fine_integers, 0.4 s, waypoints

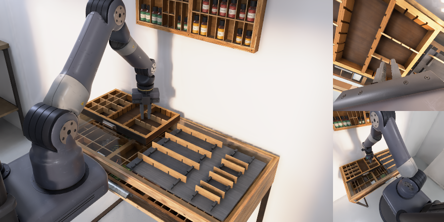R 550 84 63, 0 0 -100, 69 -72 0, 17. Base. Camera -343 -670 780, 70 50 -51, 60 -80 3
55042,8358,6309,29122,11738,-72,1708,0,0,0

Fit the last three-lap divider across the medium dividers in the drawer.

54373,-4845,6373,25920,17703,-145,1708,2,-6,-4
